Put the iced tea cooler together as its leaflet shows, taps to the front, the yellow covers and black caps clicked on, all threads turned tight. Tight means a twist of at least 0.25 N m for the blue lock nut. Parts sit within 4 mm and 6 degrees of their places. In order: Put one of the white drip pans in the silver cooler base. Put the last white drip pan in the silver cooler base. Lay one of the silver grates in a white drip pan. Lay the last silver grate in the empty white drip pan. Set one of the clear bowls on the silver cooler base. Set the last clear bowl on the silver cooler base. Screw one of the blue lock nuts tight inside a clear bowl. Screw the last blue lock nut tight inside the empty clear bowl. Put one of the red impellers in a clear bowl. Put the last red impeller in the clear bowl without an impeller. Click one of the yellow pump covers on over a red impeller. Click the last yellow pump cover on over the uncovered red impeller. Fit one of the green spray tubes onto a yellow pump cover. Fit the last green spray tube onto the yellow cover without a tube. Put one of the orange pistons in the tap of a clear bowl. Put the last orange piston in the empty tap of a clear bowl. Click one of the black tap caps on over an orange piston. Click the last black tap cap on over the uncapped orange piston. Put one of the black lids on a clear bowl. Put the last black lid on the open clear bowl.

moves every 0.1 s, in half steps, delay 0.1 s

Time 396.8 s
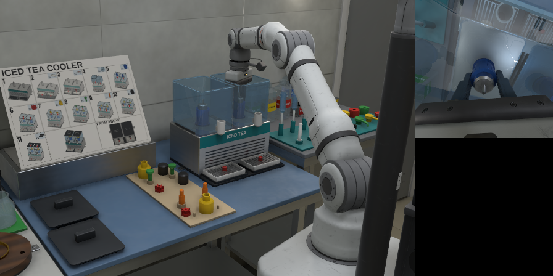C520 R530627668501600498444499417044e558559580

hold
hold
R501498494504516497500
R501498494504530497500
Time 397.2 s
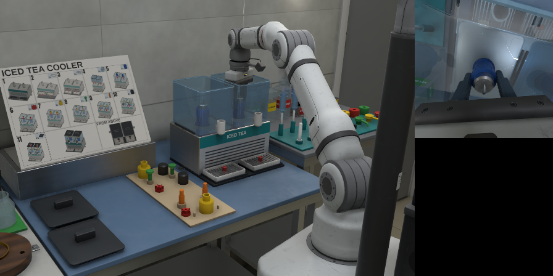C520 R530627668501600498441499420044e558559580

R501498494504526497500
hold
R499500494
hold
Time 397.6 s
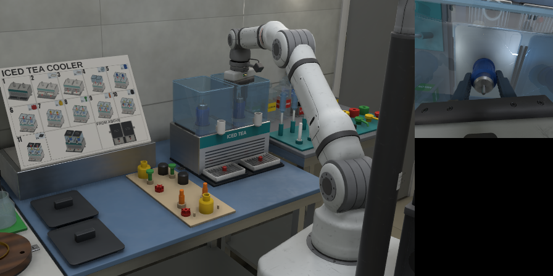C520 R530627668501600499432500427044e558558580

hold
R500498498500500500500
hold
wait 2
R500498498500500500510
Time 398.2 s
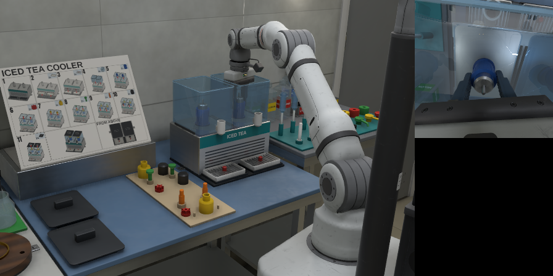C520 R530627668501600499432500427044e558558580

hold
hold
hold
R502490500502502500500
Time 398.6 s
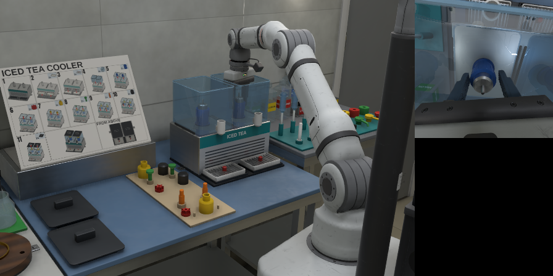C520 R530627667501600499432500427054e558558580

R502466498502506500500
R499434496
R499402496
R499386496
